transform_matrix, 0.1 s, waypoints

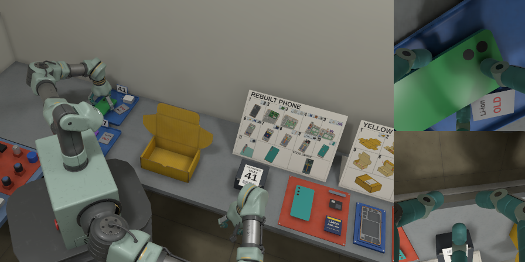R 465 -205 961, 1 26 -97, -22 94 25, 40, tips 0 -28 147, 25 14 146, -24 14 146. L 272 712 832, 10 10 -99, 71 69 14, 66, tips 0 34 144, 41 -17 146, -42 -18 146. Base. Camera -33 -793 2151, 34 62 -71, 90 -43 6
right matrix: -0.975 -0.223 0.010 0.465 -0.213 0.942 0.259 -0.205 -0.067 0.250 -0.966 0.961; gripper: 0.040; thumb: 0.000 -0.028 0.147; index: 0.025 0.014 0.146; middle: -0.024 0.014 0.146
left matrix: -0.693 0.715 0.098 0.272 0.721 0.685 0.100 0.712 0.005 0.140 -0.990 0.832; gripper: 0.066; thumb: 0.000 0.034 0.144; index: 0.041 -0.017 0.146; middle: -0.042 -0.018 0.146
base: 0.000 0.000 0.000

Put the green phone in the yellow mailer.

right matrix: -0.976 -0.220 0.009 0.465 -0.211 0.945 0.249 -0.205 -0.063 0.241 -0.969 0.961
left matrix: -0.692 0.716 0.091 0.272 0.722 0.686 0.092 0.710 0.004 0.129 -0.992 0.858; gripper: 0.052; thumb: 0.000 0.033 0.145; index: 0.023 -0.014 0.143; middle: -0.024 -0.014 0.143
